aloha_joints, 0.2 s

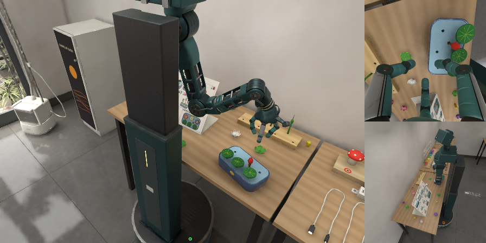R joints 83 11 120 21 -96 154, 167 -368 175, -1 1 -100, -67 74 1, 49, tips 0 -33 153, 28 16 152, -28 16 152. Torso joints 759. Base. Camera -672 -555 845, 64 47 -61, 60 -80 1
[1.442, 0.185, 2.088, 0.372, -1.668, 2.689, 0.33, 0.000, -0.033, 0.153, 0.028, 0.016, 0.152, -0.028, 0.016, 0.152, 0.759, 0.000, 0.000, 0.000]

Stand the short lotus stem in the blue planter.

[1.290, 0.211, 2.048, 0.330, -1.636, 2.750, 0.33, 0.000, -0.033, 0.153, 0.028, 0.016, 0.152, -0.028, 0.016, 0.153, 0.759, 0.000, 0.000, 0.000]
